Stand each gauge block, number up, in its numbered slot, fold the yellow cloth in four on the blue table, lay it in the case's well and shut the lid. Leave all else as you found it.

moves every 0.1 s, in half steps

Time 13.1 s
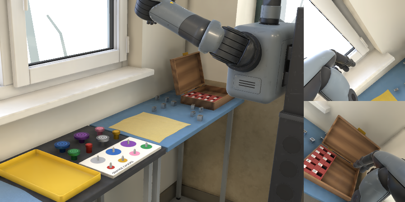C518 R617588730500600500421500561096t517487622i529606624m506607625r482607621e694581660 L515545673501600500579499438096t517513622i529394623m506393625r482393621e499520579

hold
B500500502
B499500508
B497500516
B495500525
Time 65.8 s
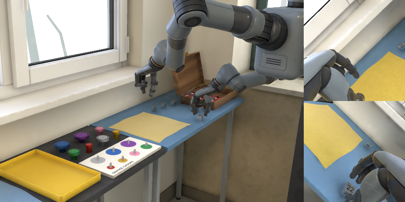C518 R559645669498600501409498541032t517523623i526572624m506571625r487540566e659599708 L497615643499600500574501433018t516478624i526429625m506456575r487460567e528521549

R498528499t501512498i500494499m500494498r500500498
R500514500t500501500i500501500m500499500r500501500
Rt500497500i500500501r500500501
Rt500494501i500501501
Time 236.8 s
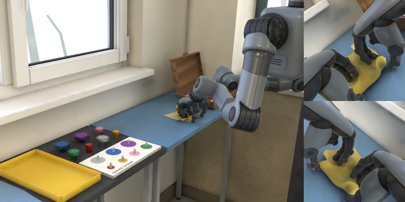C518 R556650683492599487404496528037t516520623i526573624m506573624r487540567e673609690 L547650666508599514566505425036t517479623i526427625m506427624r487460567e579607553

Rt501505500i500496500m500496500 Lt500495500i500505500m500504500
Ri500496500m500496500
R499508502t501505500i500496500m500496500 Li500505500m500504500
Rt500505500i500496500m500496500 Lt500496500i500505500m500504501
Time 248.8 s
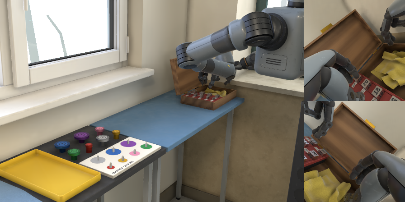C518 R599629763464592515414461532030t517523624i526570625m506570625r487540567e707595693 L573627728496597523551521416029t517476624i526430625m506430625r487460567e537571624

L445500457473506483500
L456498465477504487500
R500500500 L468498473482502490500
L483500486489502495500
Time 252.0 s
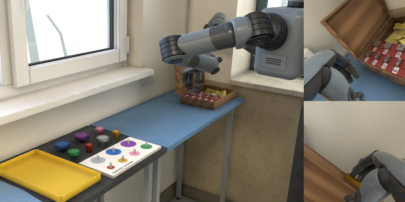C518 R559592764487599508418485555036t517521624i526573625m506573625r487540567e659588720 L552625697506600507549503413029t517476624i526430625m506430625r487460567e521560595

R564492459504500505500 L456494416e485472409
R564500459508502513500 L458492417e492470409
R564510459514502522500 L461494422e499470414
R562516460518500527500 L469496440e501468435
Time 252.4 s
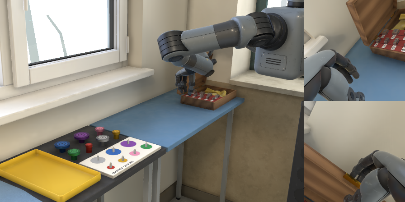C518 R572592755475595517421470553036t517521624i526573625m506573625r487540567e676596711 L543624680506600507549503413029t517476624i526430625m506430625r487460567e519554575

R558520462520500528500 L478496461e502478458
R554526467520500531500 L489498480e502488480
R552532468520500531500 Le501496496
R552538468521500529500
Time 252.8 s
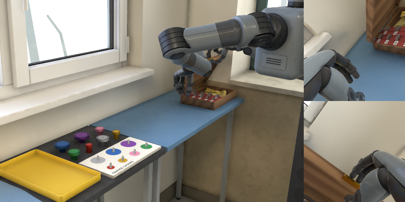C518 R582597748457586528429448548036t517521624i526573625m506573625r487540567e696603689 L541623676506600507549503413029t517476624i526430625m506430625r487460567e519551569

R549542468521500529500
R546546469520500531500
R543550469518500530500
R539562471515500520500
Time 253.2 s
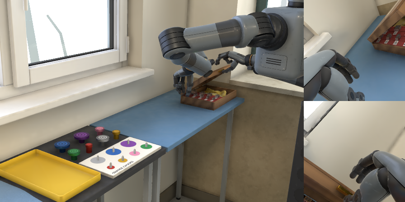C518 R593607741438567541444426537037t517520624i526573625m506573625r487540567e705604661 L541623676506600507549503413029t517476624i526430625m506430625r487460567e519551570

R537572475509500511500t500499500i500501500m500501500
R532578478504500508500
R524578483t500498500i500502500m500502500
R516570487i500502500m500502500
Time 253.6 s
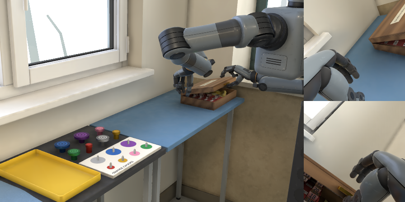C518 R599622737435562543448422535040t516518624i526574625m506574625r487540567e707602649 L541623676506600507549503413029t517476624i526430625m506430625r487460567e519551570

R510560490500500500500t501498499i500502500m500502500
R505542493
R502526497
R500516500t500501500
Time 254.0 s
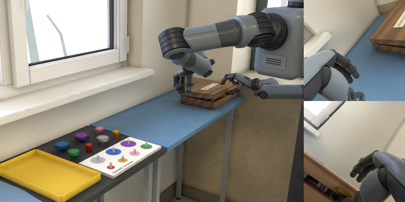C518 R600632736435562543448422535045t517515623i526576625m506576625r487540567e705602647 L541623676506600507549503413029t517476624i526430625m506430625r487460567e519551570

R500512500500500500500t500502500
R500508500
R500508500t500503500
R500508500
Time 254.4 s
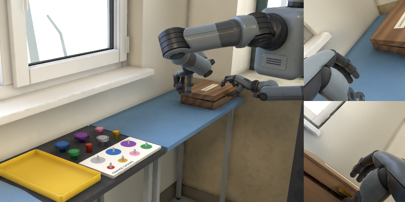C518 R600634736435562544448422534044t517516623i526576625m506576625r487540567e705602647 L541623676506600507549503413029t517476624i526430625m506430625r487460567e519551570

R501508498t500503500
R501508498
R500508500
R500506500501500503500t500502501
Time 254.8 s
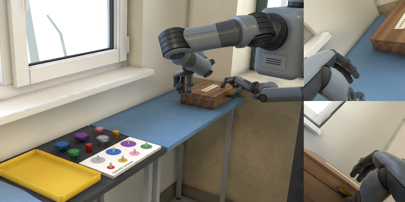C518 R600636736435562544448422535043t517517623i526576625m506576625r487540567e704603647 L541623676506600507549503413029t517476624i526430625m506430625r487460567e519551570

R500506500
R500508500500500500500
R501508498t500500499
R512504494t500499500
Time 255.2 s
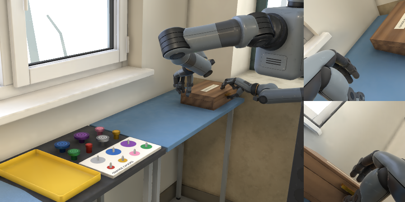C518 R601638735434561544449421534041t517519624i526576625m506576625r487540567e704603647 L541623676506600507549503413029t517476624i526430625m506430625r487460567e519551570

R522498486499500497500
R526476484496500492500t500499500
R525450485490500486500
R518432491486500481500
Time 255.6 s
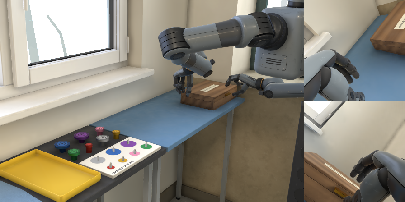C518 R606631732439569540443427538042t517518624i526576625m506576625r487540567e710598644 L541623676506600507549503413029t517476624i526430625m506430625r487460567e519551570

R511424495486500478500
R505438496488500482500
R502458497491500489500
R503478499496500495500
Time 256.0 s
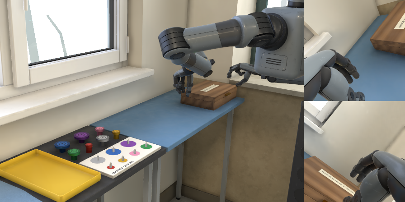C518 R608619731448578534435438544042t517517624i526576625m506576625r487540567e718593650 L541623676506600507549503413029t517476624i526430625m506430625r487460567e519551570

hold
hold
hold
hold
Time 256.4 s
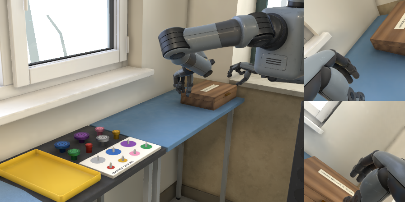C518 R608619731448578534435438544042t517517624i526576625m506576625r487540567e719593650 L541623676506600507549503413029t517476624i526430625m506430625r487460567e519551570

hold
hold
hold
hold
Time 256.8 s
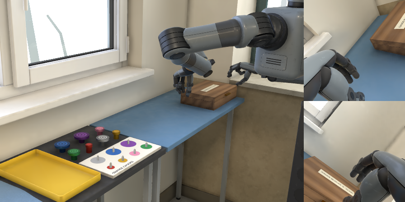C518 R608619731448578534435438543042t517517624i526576625m506576625r487540567e719593650 L541623676506600507549503413029t517476624i526430625m506430625r487460567e519551570

done
